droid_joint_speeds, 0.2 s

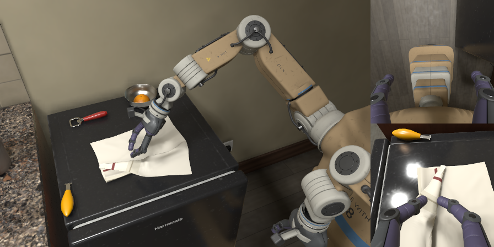R joints -20 134 6 97 -28 14 -132, 526 -496 69, 58 -1 -81, -8 -100 -5, 15, tips 0 -16 146, 0 16 147. L joints 135 -11 -92 93 -77 38 -71, 283 -20 71, 0 0 -100, 0 -100 0, 126, tips 0 75 146, 0 -74 147. Torso joints 342. Camera 653 196 775, -30 -69 -66, -92 40 0

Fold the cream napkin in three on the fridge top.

[0.10, 0.10, 0.55, 0.29, -1.05, 0.42, 0.40, 0.88, 0.000, 0.000, 0.000, 0.000, 0.000, 0.000, -0.01, -0.01, -0.01, 0.00, 0.00, -0.01, 0.00, 0.00, 0.000, 0.000, 0.000, 0.000, 0.000, 0.000, 0.003]
